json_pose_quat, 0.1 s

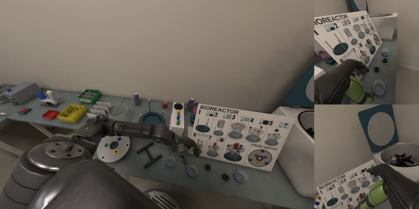R 420 -308 1141, 29 77 -58, 93 -36 -1, 96, tips 15 -12 123, 21 106 124, 4 106 125, -13 107 122, -28 104 102. L 336 -7 894, -24 -45 -86, -88 48 -1, 59, tips 15 -10 124, 24 -84 125, 6 -84 125, -10 -40 66, -22 -39 60. Base. Head 30 44. Camera 93 40 1432, 63 36 -69, 50 -87 0
{"right": {"position": [0.420, -0.308, 1.141], "rotation": [0.264, -0.732, -0.502, -0.378], "gripper": 0.096, "thumb": [0.015, -0.012, 0.123], "index": [0.021, 0.106, 0.124], "middle": [0.004, 0.106, 0.125], "ring": [-0.013, 0.107, 0.122], "little": [-0.028, 0.104, 0.102]}, "left": {"position": [0.336, -0.007, 0.894], "rotation": [0.223, 0.493, -0.830, 0.137], "gripper": 0.059, "thumb": [0.015, -0.010, 0.124], "index": [0.024, -0.084, 0.125], "middle": [0.006, -0.084, 0.125], "ring": [-0.010, -0.040, 0.066], "little": [-0.022, -0.039, 0.060]}, "base": [0.000, 0.000, 0.000], "head": [0.519, 0.761]}

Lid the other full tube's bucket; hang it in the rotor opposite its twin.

{"right": {"position": [0.420, -0.308, 1.140]}, "left": {"position": [0.333, -0.004, 0.889], "rotation": [0.223, 0.493, -0.830, 0.136], "thumb": [0.015, -0.009, 0.124], "ring": [-0.010, -0.040, 0.065], "little": [-0.021, -0.039, 0.059]}}
